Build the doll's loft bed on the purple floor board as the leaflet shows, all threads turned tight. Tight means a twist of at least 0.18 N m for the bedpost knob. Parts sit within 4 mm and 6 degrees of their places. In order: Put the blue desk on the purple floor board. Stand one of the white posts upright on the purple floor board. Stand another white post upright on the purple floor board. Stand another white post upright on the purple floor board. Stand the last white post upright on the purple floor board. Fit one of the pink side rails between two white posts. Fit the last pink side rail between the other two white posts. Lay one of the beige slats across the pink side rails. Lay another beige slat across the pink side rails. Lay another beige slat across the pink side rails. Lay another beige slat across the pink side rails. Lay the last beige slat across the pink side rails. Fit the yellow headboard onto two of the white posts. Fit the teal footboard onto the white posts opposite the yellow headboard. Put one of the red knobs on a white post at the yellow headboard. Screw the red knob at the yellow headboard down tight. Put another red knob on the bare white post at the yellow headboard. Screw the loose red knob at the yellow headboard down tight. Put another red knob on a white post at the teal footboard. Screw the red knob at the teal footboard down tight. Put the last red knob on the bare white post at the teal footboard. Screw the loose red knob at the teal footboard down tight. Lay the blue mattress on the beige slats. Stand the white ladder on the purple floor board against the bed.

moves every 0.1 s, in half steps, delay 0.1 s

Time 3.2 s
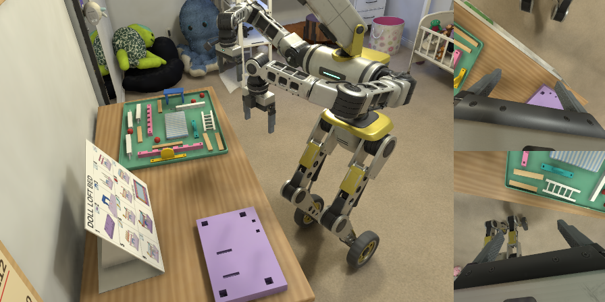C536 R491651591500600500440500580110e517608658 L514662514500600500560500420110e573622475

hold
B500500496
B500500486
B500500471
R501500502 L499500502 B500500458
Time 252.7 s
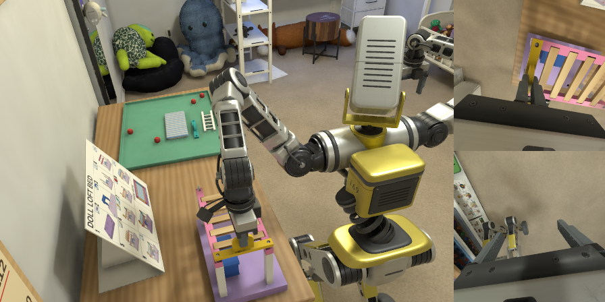C536 R657671561500600500597500523110e708628510 L494669394500600500477500597007e492601466

hold
L500502500
hold
hold
L500500500500500500521
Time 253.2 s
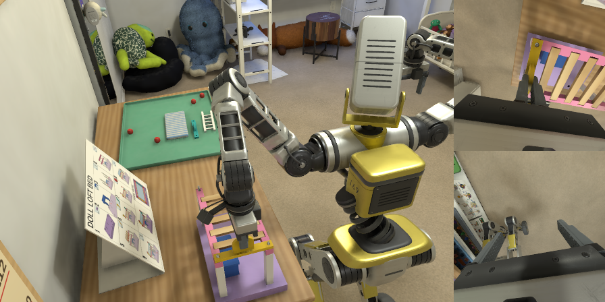C536 R657671561500600500597500523110e708628510 L494671394500600500477500597007e492601465

hold
hold
hold
L500488500
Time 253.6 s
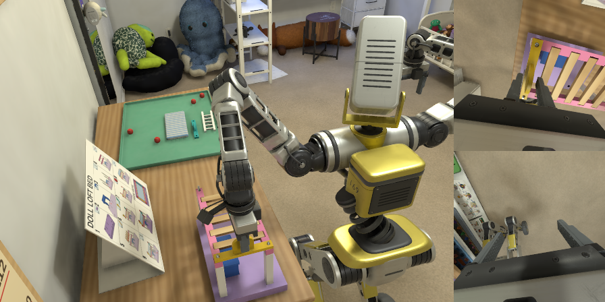C536 R657671561500600500597500523110e708628510 L494671395500600500477500597028e492601465

L500468500
L498454513500504500500
L492448536500510500500
L484466567500518500500
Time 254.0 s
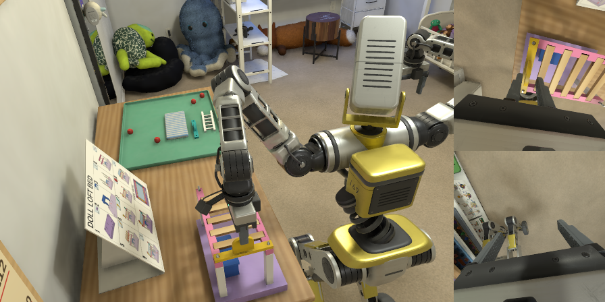C536 R657671560500600500597500523110e708628510 L494663397500600500479500598028e493600467

L479496598500528500500
L474520616500534500500e522520610
L472528619500536500500e528528610
L468530618502534499500
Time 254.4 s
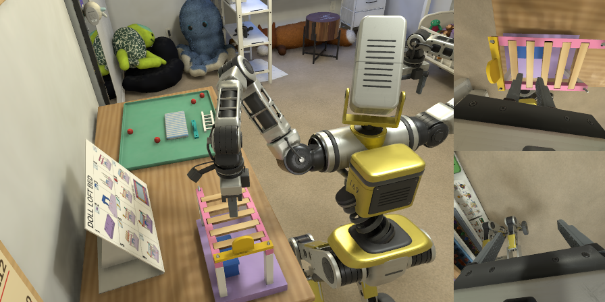C536 R657671561500600500597500523110e708628510 L489663418500600499501501600028e497602487

L461530616502534499500
L454530614502534501500
L449528611502534501500
L451528610502532501500
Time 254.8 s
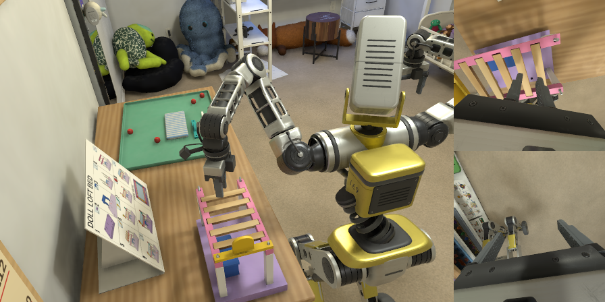C536 R657671561500600500597500523110e708628510 L480670444500600499526501596028e507610509

L459530614502532501500
L470532619502532501500
L483536620502532501500
L491540619502532501500
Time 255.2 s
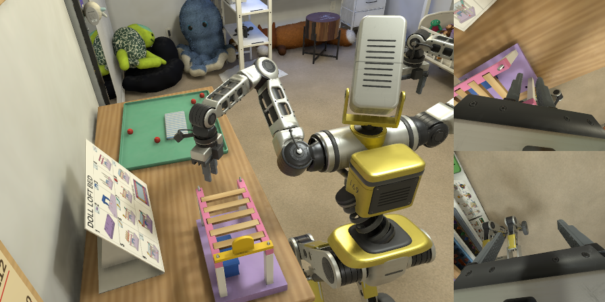C536 R657671561500600500597500523110e708628510 L473676465500600499547501589028e518619522

L498542620502534501500
L494542621502536501500
L483542620502536499500
L476542618502534499500
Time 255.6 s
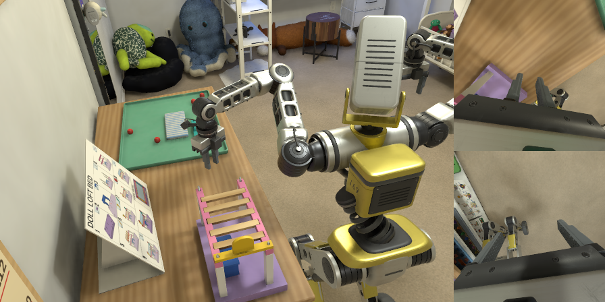C536 R657671561500600500597500523110e708628510 L471687495500600499570501571028e532629530

L472540617502534501500
L470538619502534501500
L470540619502534501500
L470540619502534501500
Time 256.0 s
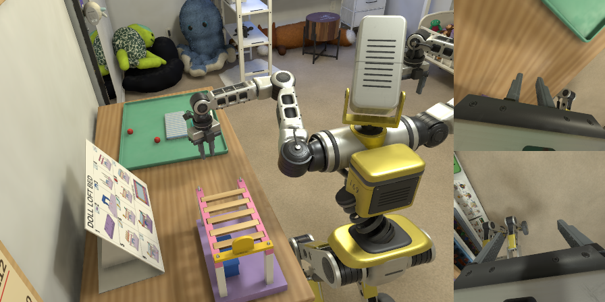C536 R657671561500600500597500523110e708628510 L466695517501600499584500554028e536637534

L470540619502534501500
L473538612502532501500
L476532601504528501500
L479524583504522501500
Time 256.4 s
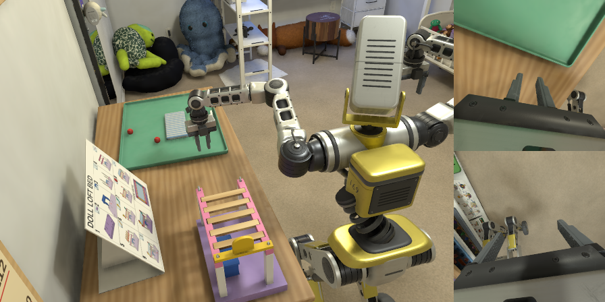C536 R657671561500600500597500523110e708628510 L460705544501600498596500528028e532645536

L483518563502518501500
L487510541502512501500
L493504519
L498500507
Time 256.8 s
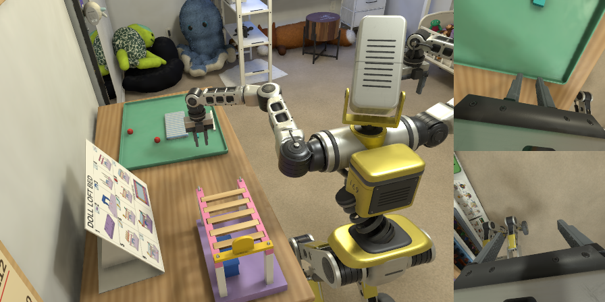C536 R657671561500600500597500523110e708628510 L457709556501600499599499517028e526648536

L499498502
hold
B504500500
B514500500
B528500500
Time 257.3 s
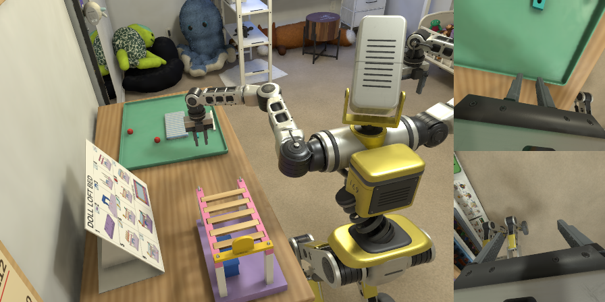C536 R657671561500600500597500523110e707628511 L457709557500600500599500517028e525649536

B541500501
B551500501
B557500501
B559500501
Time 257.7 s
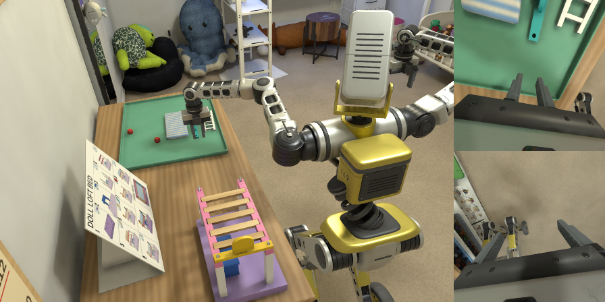C536 R653671577500600500597500523110e704628527 L453709572500600500599500517028e521648552

B557500501
B552500500
B543500500
B531500500
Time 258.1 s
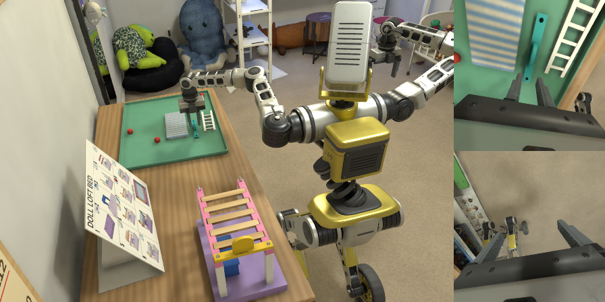C536 R647671602500600500597500523110e698628552 L447709597500600500599500517028e515648577

B517500501
hold
hold
hold
